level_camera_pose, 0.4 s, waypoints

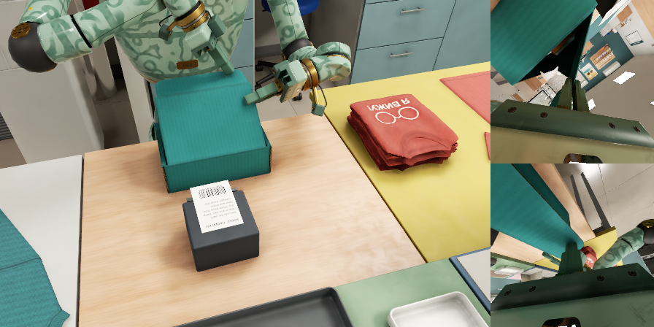R -47 476 825, 50 86 -4, 8 0 100, 0. L 3 512 751, -90 22 -38, 7 -79 -61, 5. Base. Camera 656, -1 68 73, 100 2 0
R488619456550586496508500600000 L501628438410522462507421439005 B500500500

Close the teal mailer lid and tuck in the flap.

R490628449550586495508501600000 L501628438410521462508421439004
